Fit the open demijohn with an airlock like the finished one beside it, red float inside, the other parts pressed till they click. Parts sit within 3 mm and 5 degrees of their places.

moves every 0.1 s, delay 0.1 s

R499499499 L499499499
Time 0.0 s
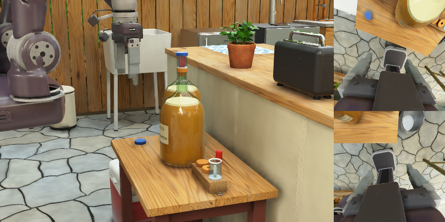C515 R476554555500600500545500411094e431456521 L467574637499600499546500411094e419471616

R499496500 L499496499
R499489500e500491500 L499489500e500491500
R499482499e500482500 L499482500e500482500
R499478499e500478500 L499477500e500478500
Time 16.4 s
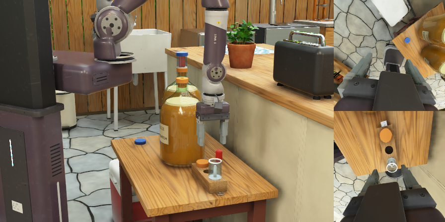C515 R540620577499600500597501526065e532493577 L440561708500600499585500447094e409459665

R503511494
R501505498
hold
R500499500
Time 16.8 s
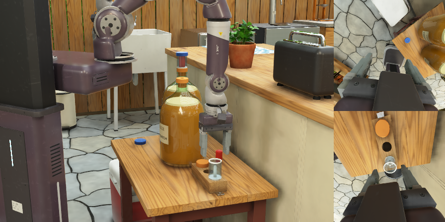C515 R541625574499600500597501525065e532499575 L440561709500600499585500447094e409459665

hold
hold
hold
R500506499
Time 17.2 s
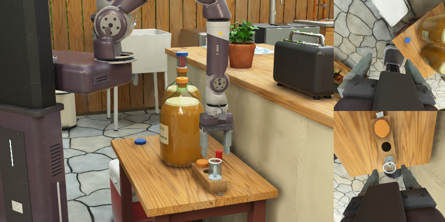C515 R542625574500600500597500525065e532499575 L440561709500600499585500447094e409459665

R500513498
R500522499
R500527500
R499526500
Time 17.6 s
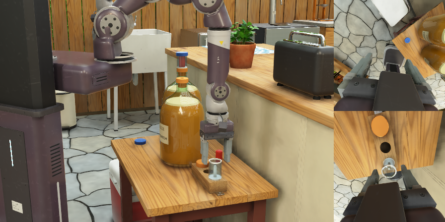C515 R542633574499600500597501525065e533505575 L440561709500600499585500447094e409459665

R499521500
R499515500
R499510500
R499505500
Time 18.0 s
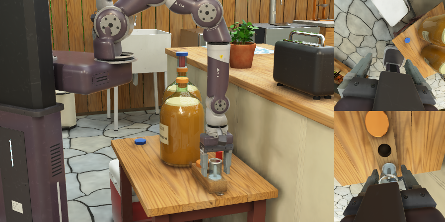C515 R542643574499600500597501526065e533516575 L440561709500600499585500447094e409459665

hold
hold
R499498499500500500460
R499498499500500500460
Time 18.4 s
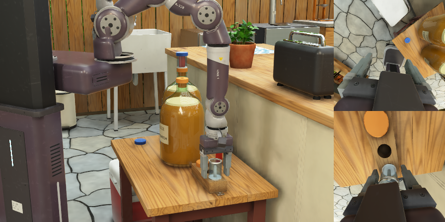C515 R542643574499600500597501525060e532517575 L440561709500600499585500447094e409459665

R499499500500500500460
R500499500500500500490
R499499500500500500490
R499499500500500500490
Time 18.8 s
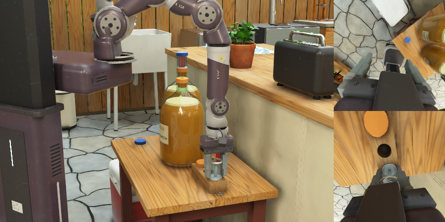C515 R542643574499600500597501525041e533517575 L440561709500600499585500447094e409459665

hold
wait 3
R499492500
R499484500
R498478500
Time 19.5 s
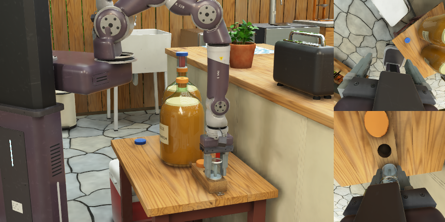C515 R542642574499600500597501525041e532515575 L440561709500600499585500447094e409459665

R498474501
R496467507
R494460513
R490455519e496456516 Le500500501
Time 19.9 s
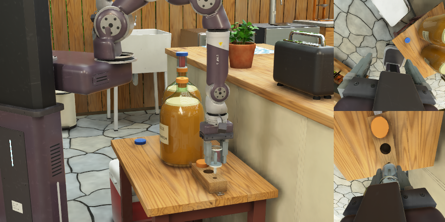C515 R541628576500600500597500525041e530499578 L440561708500600499585500447094e409459665

R488454524e496454520 Le500501500
R487454526e491456523 Le500502499
R486454527e479457522
R486454528
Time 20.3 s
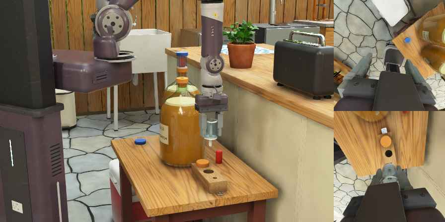C515 R538608587500600499597500525041e524479587 L440561709499600499585500447094e409459665

R486454528
R487454528
R488454529
R488454530
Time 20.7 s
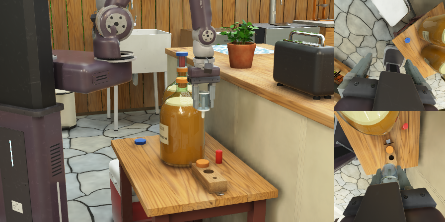C515 R533590598500600499597500525041e512466593 L440561709500600499585500447094e409459665

R488456531
R487457532
R486459535
R485466539500500500500
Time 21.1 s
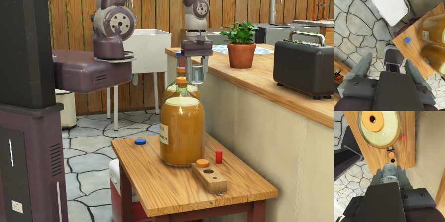C515 R527568614500600499597500525041e491452596 L440561709500600499585500447094e409459665

R484474542e488496504 Le502496503
R484486541
R486497537
R489500528
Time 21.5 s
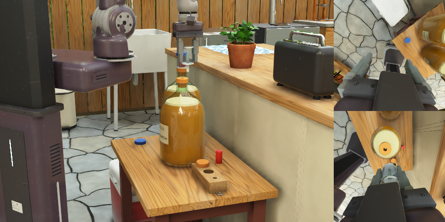C515 R521559629500600499597500525041e485450599 L440561709500600499585500447094e410458666

R492498519
R495498510
R498499504
hold
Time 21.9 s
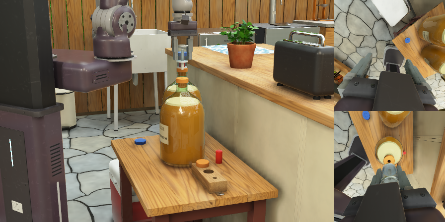C515 R517559639500600499597500525041e485451604 L440561709500600499585500447094e409458666

hold
hold
hold
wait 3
R499508498
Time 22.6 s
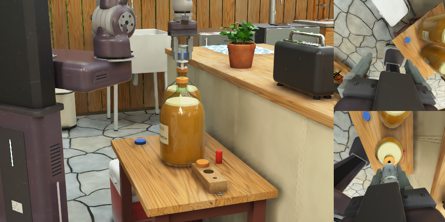C515 R517559639500600499597500525041e485451604 L440561709500600499585500447094e409458666

R499516498
R499518498
R499516499
R499514499
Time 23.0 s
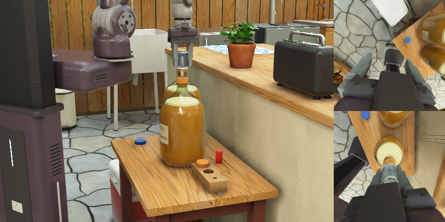C515 R517567639500600499597501525041e489454607 L440561709500600499585500447094e409458666

R499512499
R499511499
R499512499
R499511499
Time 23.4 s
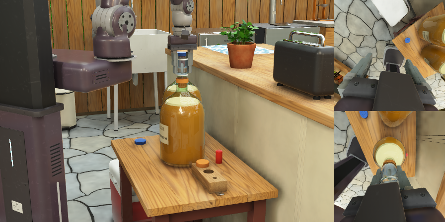C515 R517573638500600499597500525041e491457610 L440561709500600499585500447094e409458666

R499508499
R499509499
R499512499
hold
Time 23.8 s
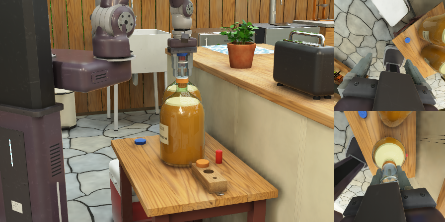C515 R517574638500600500597500525041e492458611 L439561708500600499585500447094e409458666

hold
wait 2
R499507499
R499503499
R499500499
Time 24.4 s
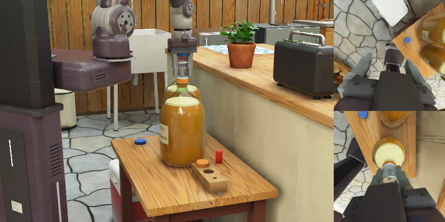C515 R517574638500600500597500525041e492458611 L439561708500600499585500447094e410458666

R499498499
hold
hold
R499498499499500500524
hold
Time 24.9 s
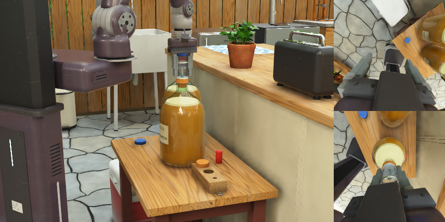C515 R517574638500600500597500525041e492458610 L440561709500600499585500447094e409458666

hold
hold
R499495500
R500488500
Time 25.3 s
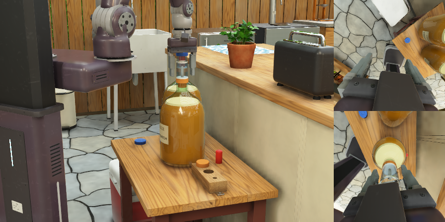C515 R517574638500600500597500525065e492457611 L440561709500600499585500447094e409458666

R501481496
R502475489
R507483481
R515502472
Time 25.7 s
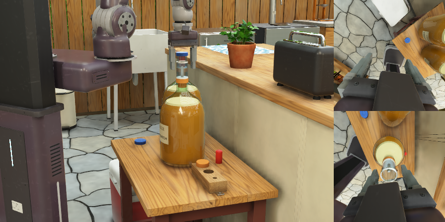C515 R518565636500600500597500525065e488453604 L440561709500600499585500447094e409458666

R523518470500499501500
R528529473500498500500
R530535479500496499482
R531538484500493499500
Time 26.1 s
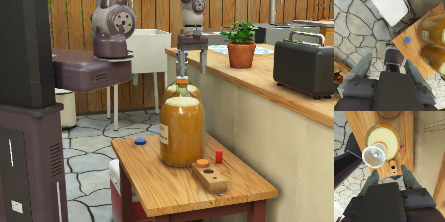C515 R527572625499600500596501527065e496456603 L440561709500600499585500447094e409458666

R530541490499492499500
R530543496499492499500
R528543501500492499500
R525545505500491499500
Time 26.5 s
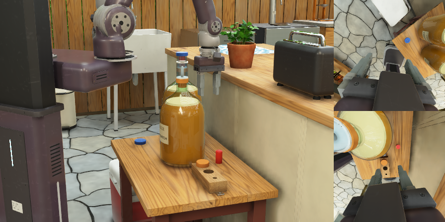C515 R543592621499600499592501539047e517475607 L440561709500600499585500447094e409458666

R522546508500491499500
R519547511501492499500
R513548512501492499500
R507549513500492498500
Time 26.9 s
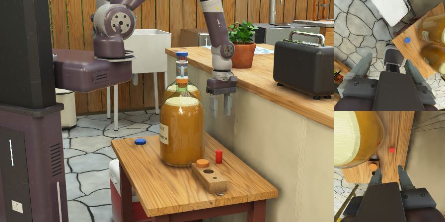C515 R552613625498600500586502550047e527495612 L440561709500600499585500447094e409458666

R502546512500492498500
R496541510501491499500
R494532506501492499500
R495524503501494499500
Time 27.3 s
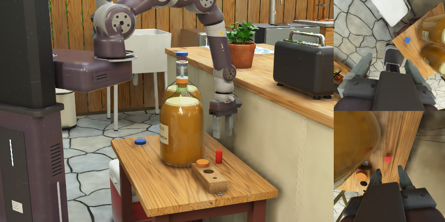C515 R553630629499600499580501560047e530508616 L440561709500600499585500447094e409458666

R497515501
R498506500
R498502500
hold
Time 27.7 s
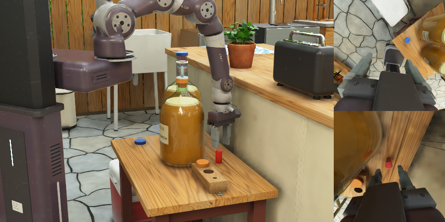C515 R552638630500600500577500564047e530515617 L440561709500600499585500447094e409458666

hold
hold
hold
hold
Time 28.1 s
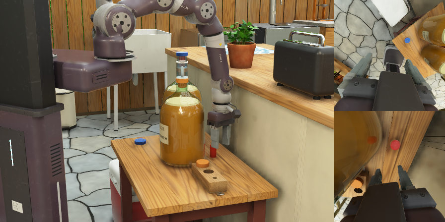C515 R552638630500600500577500564047e530515617 L440561709500600499585500447094e409458666

R499499501503501502489
R498499503506502505500
R498500505510503507500
R498500508513505509500e508509485
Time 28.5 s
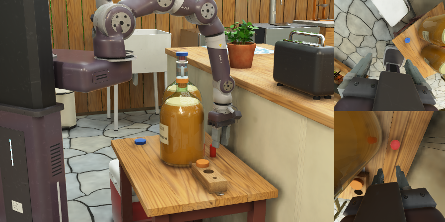C515 R552638631496600504578500563036e531516616 L440561709500600499585500447094e409458666

R498500511515506510500e509511484 Le499502500
R497500513516506510500
R497500514516505510500
R496500514516505510500
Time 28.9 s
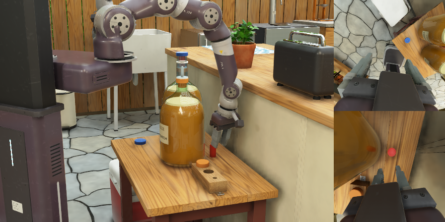C515 R551639636482594529583499555036e535522608 L440561709500600499585500447094e409459665

R496500513515506510500
R495500512515506510500
R496499510513505508500
R497498507510503506500
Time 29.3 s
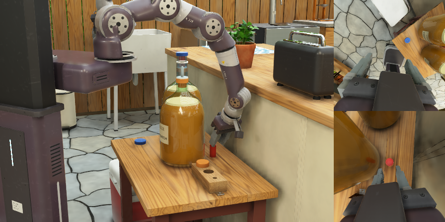C515 R549639642472582551588500548036e536530602 L440561709500600499585500447094e409459665

R498498503506502504500
hold
hold
hold
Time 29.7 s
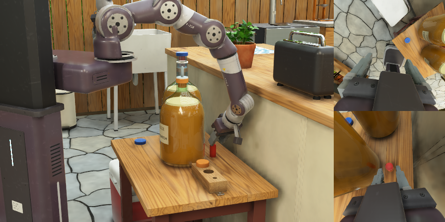C515 R549639643470576557589501546036e536533601 L440561709500600499585500447094e409459665

hold
R496504504501498500500
R494508508501497501500
R493509509501497501500
R494507509502498500500
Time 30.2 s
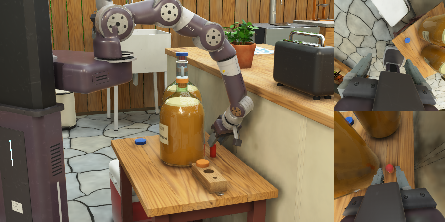C515 R548641645468576557588501548036e536536602 L440561709500600499585500447094e409459665

R495506507502499500500
R497504505
R498501502
hold
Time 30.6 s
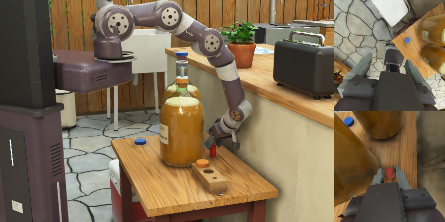C515 R546644648466574558586500550036e535540604 L440561709500600499585500447094e409459665

hold
R499499500500499500483
hold
hold
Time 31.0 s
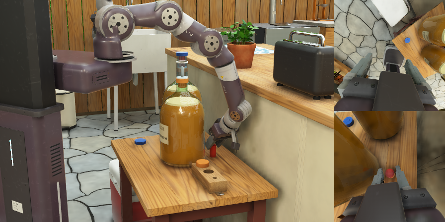C515 R546644648466574558586500551024e535540604 L440561709500600499585500447094e409459665

hold
R499499500500501500494
hold
hold
R500493496
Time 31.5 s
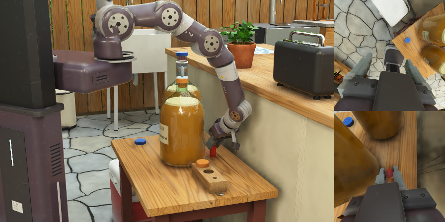C515 R546644648466574558586500550024e535540604 L440561709500600499585500447094e409459665

R502485491500502500500
R505476483500505500500
R507469476500507500500
R508461473500508500500
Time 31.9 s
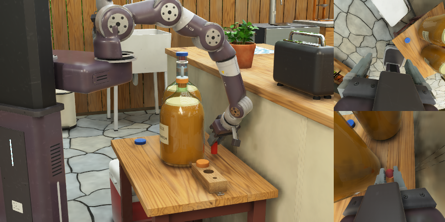C515 R548638644469574559589500547024e536533601 L440561709500600499585500447094e409459665

R508455474500509500500
R506451478500508501500
R504450481500507501500
R503448485500507501500
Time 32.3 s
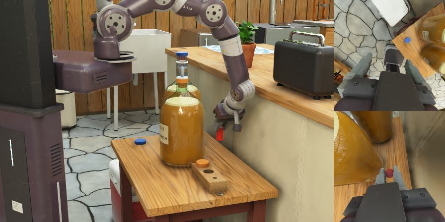C515 R552620633477574563594500534024e536514592 L440561708500600499585500447094e409459665

R501446488500507501500
R499446491500507500500
R496446494500507500500
R494445496500507501500
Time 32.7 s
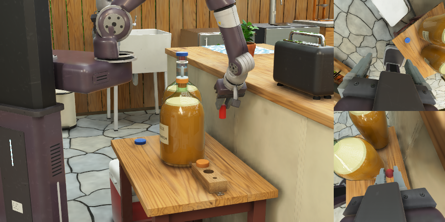C515 R553597628485575565597500523024e530492587 L440561709500600499585500447094e409459665

R493446498500507501500e475455496 Le500501500
R491446500501507501500
R489446503501507501500
R486447506500507500500
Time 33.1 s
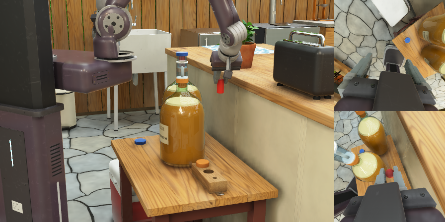C515 R549570627493574566600500510024e513467585 L440561709500600499585500447094e409459665

R482448508500507500500
R476452511501507501500
R471457514501507501500
R465469517500507500500
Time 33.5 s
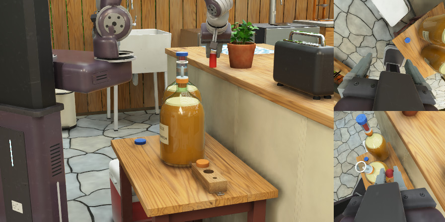C515 R541549631501574567600500498024e491453585 L440561709500600499585500447094e409459665

R460482518500507500500e457482501 Le500501500
R460495516
R464504513
R473505509
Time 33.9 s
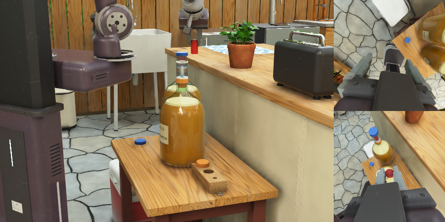C515 R524543638507575566599500490024e476448585 L440561709500600499585500447094e409459665

R482501504
R489499501
R495499500
R498499500
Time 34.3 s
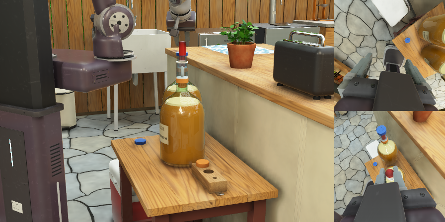C515 R518544640507574566600500490024e473448584 L440561709500600499585500447094e409459665

hold
hold
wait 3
R500504498
R500508497
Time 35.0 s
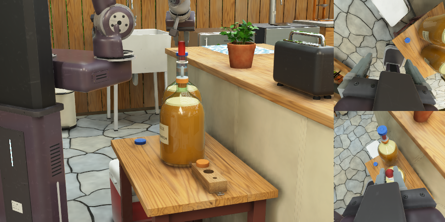C515 R517544640506574567600500490024e473448584 L440561709500600499585500447094e409459665

R500509498e510503504
R500509499e511502505
R499510499e511503505
R499511499e511504504
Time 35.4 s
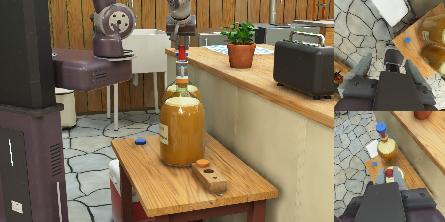C515 R518549640506574567600500490024e477449586 L440561709500600499585500447094e409459665

R499510499e510504504
R499509499e510504504
R499509499e510505504
R499509499e509506504
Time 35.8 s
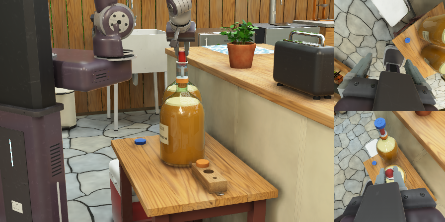C515 R518554640506574567600500490024e483451588 L440561709500600499585500447094e409459665

R499508499e507504503
R499506499
hold
hold
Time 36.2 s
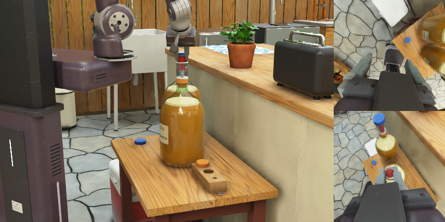C515 R518558640506574567600500490024e485453589 L440561709500600499585500447094e409459665

hold
R499499500500500500519
hold
hold
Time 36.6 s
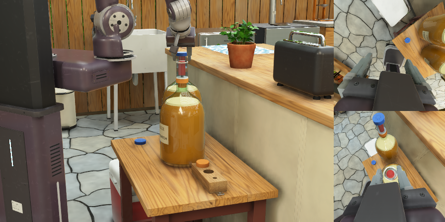C515 R518558640506574566600500490043e485453589 L440561709500600499585500447094e409459665

hold
hold
hold
hold
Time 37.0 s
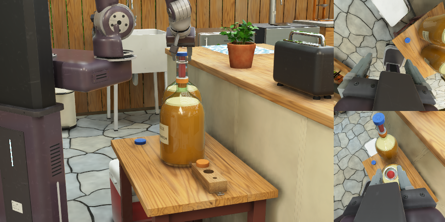C515 R518558640506574566600500490043e485453589 L440561709500600499585500447094e409459665

hold
hold
hold
R499494499499500500500
R499489500497499500500
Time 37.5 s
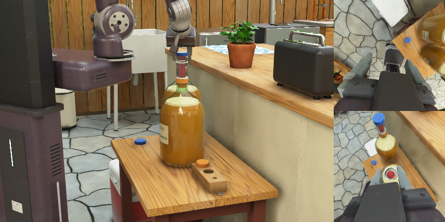C515 R518557640506575566600500490043e485452589 L440561709500600499585500447094e409459665

R499489504492496500500
R499493509486493499527
R498497515484492498500
R497500519484492498500
